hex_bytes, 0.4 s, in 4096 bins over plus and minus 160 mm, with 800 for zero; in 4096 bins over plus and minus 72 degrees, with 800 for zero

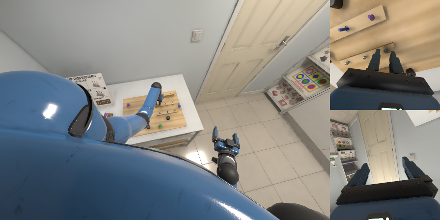R 331 593 184, 35 34 87, -93 0 37, 94. L -64 855 542, 0 100 0, -95 0 32, 28. Base. Camera 908, 0 88 48, 100 0 0

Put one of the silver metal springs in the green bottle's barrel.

8008008008008008000008087FF8848008007F9B2D800800800
